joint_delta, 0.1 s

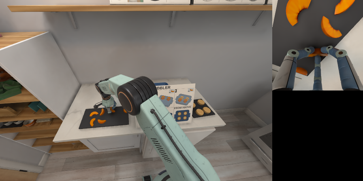R joints -36 49 71 -4 56 35, 500 370 28, 1 0 -100, 100 6 1, 21, tips 0 -19 146, 17 9 146, -16 9 146. Torso joints 309. Base. Camera 51 202 656, 72 -7 -69, -9 -100 0

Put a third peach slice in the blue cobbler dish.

R517495511504493311498t500500500i499500500m502499499 B500500500
